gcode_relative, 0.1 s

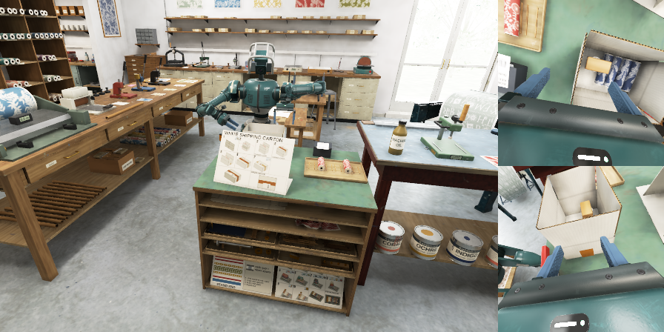R 514 -94 187, 0 87 -50, 100 0 -1, 70. L 511 232 241, 27 1 -96, 0 -100 -1, 110. Base. Camera 2308 337 786, -88 -16 -44, -19 98 1

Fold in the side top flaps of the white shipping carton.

T1 G91 G1 X0.4 Y0.8 Z-1.3
T2 G91 G1 X0.7 Y-2.6 Z-0.7
